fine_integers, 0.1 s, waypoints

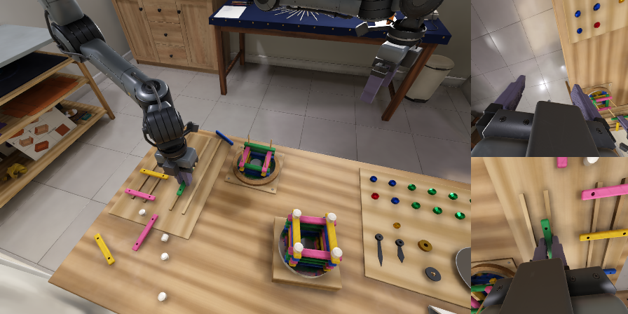R 329 -214 35, 0 0 -100, -86 -51 0, 13. L 593 270 220, 0 0 -100, 0 -100 0, 94. Base. Camera 705 -351 556, -48 44 -76, 70 71 -3
32903,-21442,3465,27276,-15572,39,1327,59339,26974,21957,-31414,-1,3,9400,0,0,0

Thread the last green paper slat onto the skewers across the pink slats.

36290,-16810,8722,29953,-9458,89,1014,59347,26954,21937,-31416,-1,-1,9400,41,14,3
